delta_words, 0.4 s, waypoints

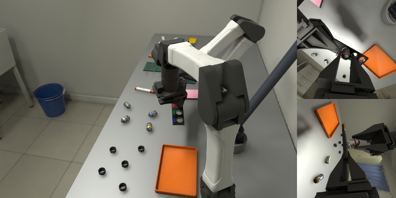R 93 549 747, -46 22 -86, -1 -97 -24, 7. L 100 523 707, 1 97 23, 32 22 -92, 31. Camera 687, -2 59 81, 100 3 0

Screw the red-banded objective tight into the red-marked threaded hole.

R right 0 tipaway 0 close 7 L left 2 away 1 ccw 22 tipright 5 close 13
